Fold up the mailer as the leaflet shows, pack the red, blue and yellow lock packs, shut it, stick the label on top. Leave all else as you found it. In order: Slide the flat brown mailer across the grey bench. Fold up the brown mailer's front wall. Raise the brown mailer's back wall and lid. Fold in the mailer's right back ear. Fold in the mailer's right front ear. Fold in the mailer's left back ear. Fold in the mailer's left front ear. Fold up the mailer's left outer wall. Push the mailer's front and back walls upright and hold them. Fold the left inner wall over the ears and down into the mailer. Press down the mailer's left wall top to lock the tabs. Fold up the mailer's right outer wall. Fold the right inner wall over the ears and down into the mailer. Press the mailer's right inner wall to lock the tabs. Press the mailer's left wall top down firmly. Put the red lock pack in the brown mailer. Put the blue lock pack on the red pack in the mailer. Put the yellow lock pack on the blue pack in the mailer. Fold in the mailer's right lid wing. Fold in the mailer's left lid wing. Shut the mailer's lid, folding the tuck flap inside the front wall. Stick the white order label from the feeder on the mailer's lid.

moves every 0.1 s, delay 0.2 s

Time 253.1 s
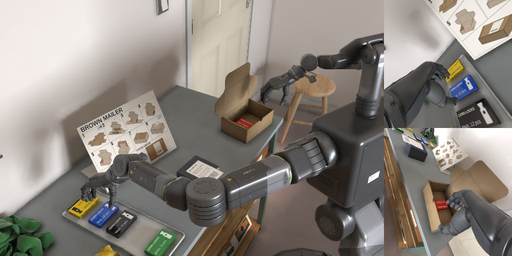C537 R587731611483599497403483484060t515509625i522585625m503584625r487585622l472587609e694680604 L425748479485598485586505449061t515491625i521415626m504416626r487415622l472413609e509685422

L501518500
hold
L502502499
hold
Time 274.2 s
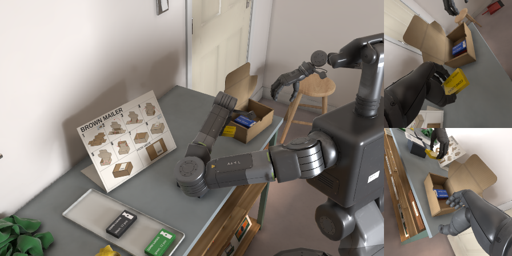C537 R600731620483599497403483484060t515509625i522585625m503584625r487585622l472587609e704683601 L533731568482598511469505405046t515483624i521421625m504422626r487429621l473425609e502708475

L534500547501513500500
L534500547501514500500
L534500547501514500500e523496549
L533500547501514500500
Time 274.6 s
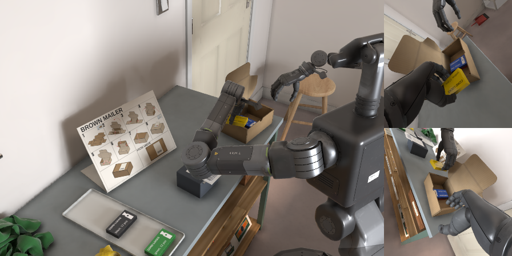C537 R600731620483599497403483484060t515509625i522585625m503584625r487585622l472587609e704683601 L546732587484598514452505412046t515483624i521421625m504422626r487429621l473425609e509709497

L533500547501513500500
L527499537501511500500
L515499519
hold
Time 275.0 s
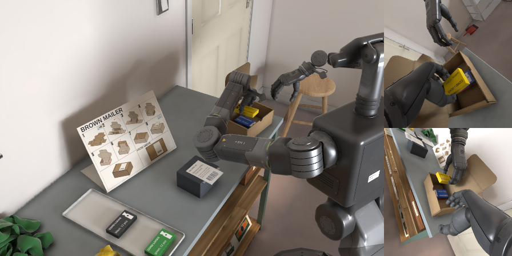C537 R600731620483599497403483484060t515509625i522585625m503584625r487585622l472587609e704683601 L560732606487598516437505423046t515483624i521421625m504422626r487429621l473425609e520707514

Lt501480496
hold
hold
hold
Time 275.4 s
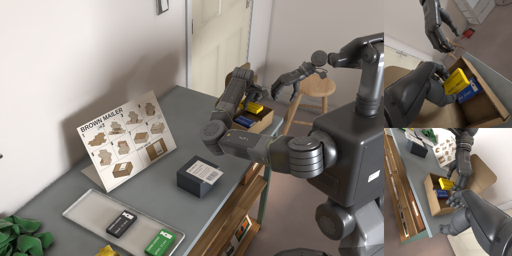C537 R600731620483599497403483484060t515509625i522585625m503584625r487585622l472587609e704683601 L562732609487598518434505425046t515483624i521421625m504422626r487429621l473425609e521707516

L500516499
L499532498
L499538498
L499529499
